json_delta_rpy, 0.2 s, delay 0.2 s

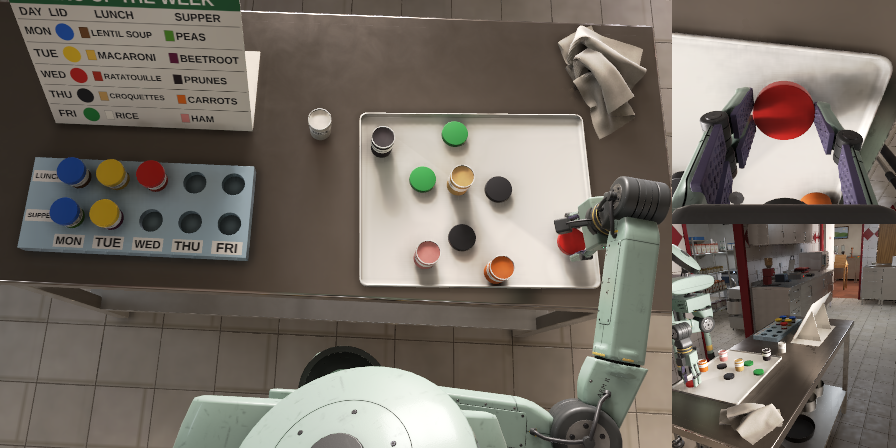R 532 -434 38, 0 0 -100, -99 -14 0, 52. Base. Camera 236 6 1129, 27 2 -96, 6 -100 -1

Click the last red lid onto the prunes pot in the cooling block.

{"arm": {"position": {"x": 17.8, "y": 35.6, "z": 19.8}, "grip": 0.33}}
